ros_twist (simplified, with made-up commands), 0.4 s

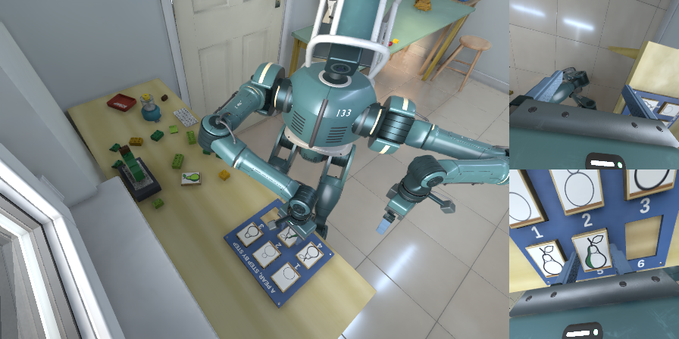R 409 41 30, 0 0 -100, -44 -90 0, 54. L 290 300 139, 4 8 -100, 89 -45 0, 110. Base. Camera 797 42 798, -59 -22 -78, -40 91 5

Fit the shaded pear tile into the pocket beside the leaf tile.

right_twist: {linear: {x: 0.000, y: 0.000, z: -0.018}, angular: {x: 0.00, y: 0.00, z: 0.00}}
right_gripper: {position: 0.046}
left_twist: {linear: {x: 0.000, y: 0.000, z: 0.000}, angular: {x: 0.00, y: 0.00, z: 0.00}}
left_gripper: {position: 0.110}
cmd_vel: {linear: {x: 0.000, y: 0.000}, angular: {z: 0.000}}
